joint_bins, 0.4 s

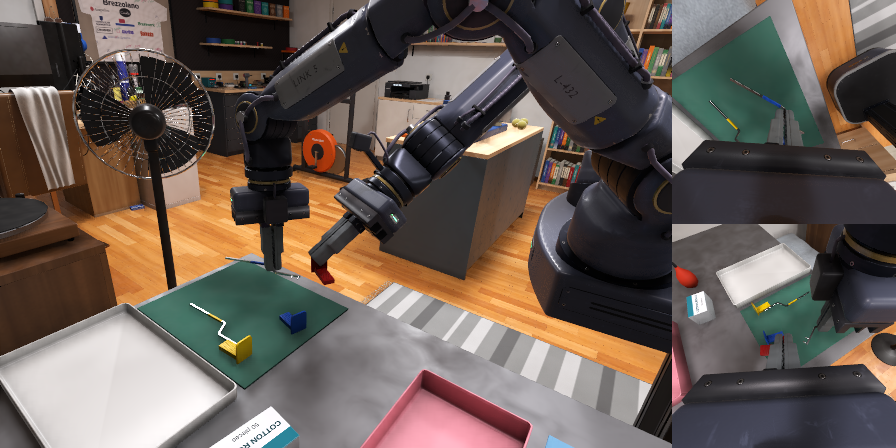R joints -66 76 -15 70 -42 1 49, 428 425 96, 44 64 -63, 82 -57 0, 1. L joints 30 44 19 77 -43 64 -32, 519 423 53, -7 6 -100, -60 -80 -1, 2. Torso joints 541. Camera 155 846 356, 47 -79 -39, -85 -52 4

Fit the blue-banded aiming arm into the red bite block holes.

137 132 136 116 108 138 142 0 125 129 120 112 143 138 167 1 128
